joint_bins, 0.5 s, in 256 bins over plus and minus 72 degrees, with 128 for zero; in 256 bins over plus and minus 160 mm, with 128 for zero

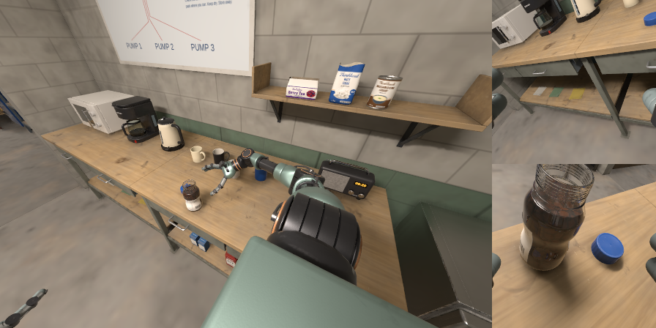R joints 3 60 66 124 -60 -19, 548 -520 140, 68 56 -47, 73 -57 36, 124, tips 0 -71 145, 12 70 147, -12 70 147. L joints 21 6 92 67 -63 3, 653 85 231, 59 -78 -21, -75 -43 -50, 116, tips 0 67 145, 12 -65 147, -12 -65 147. Torso joints 803. Camera 96 -78 699, 38 -70 -60, -88 -48 0

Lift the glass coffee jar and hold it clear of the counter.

136 113 103 148 108 133 251 128 128 128 128 128 128 128 128 128 144 116 91 136 120 145 234 128 128 128 128 128 128 128 128 128 128
